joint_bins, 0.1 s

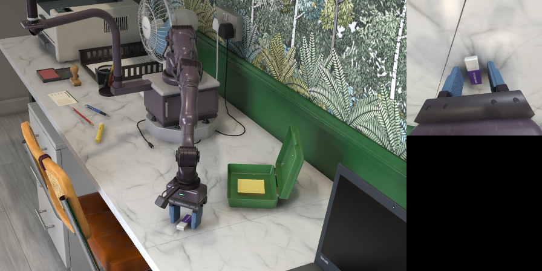R joints 21 85 -10 34 10 59 26, 536 -237 16, 3 -4 -100, -79 -61 0, 50. Camera 1881 -874 996, -80 41 -44, 45 89 1

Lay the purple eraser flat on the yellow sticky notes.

128 128 128 127 128 128 128 33
